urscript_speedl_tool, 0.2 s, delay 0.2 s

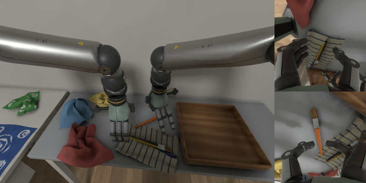R 88 500 413, 0 100 0, 43 0 -90, 28, tips 0 -24 129, 23 103 129, 0 22 130, -23 101 131. L -53 470 307, 9 99 -12, 12 11 99, 70, tips 0 45 145, 23 -42 146, 0 -43 146, -23 -43 146. Base. Camera 550, 0 66 76, 100 0 0

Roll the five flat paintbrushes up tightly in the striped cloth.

speedl(in_tool([0.001, -0.016, 0.053, 0.00, 0.00, -0.07]), a=5) # right
rq_move(198) # right
set_thumb([0.000, 0.000, 0.000]) # right
set_index([0.000, 0.000, 0.000]) # right
set_middle([0.000, 0.000, 0.000]) # right
set_ring([0.000, 0.000, 0.000]) # right
speedl(in_tool([0.000, 0.000, 0.000, 0.00, 0.00, 0.00]), a=5) # left
rq_move(113) # left
set_thumb([0.000, 0.000, 0.000]) # left
set_index([0.000, 0.000, 0.000]) # left
set_middle([0.000, 0.000, 0.000]) # left
set_ring([0.000, 0.000, 0.000]) # left
set_base([0.000, 0.000, 0.00])
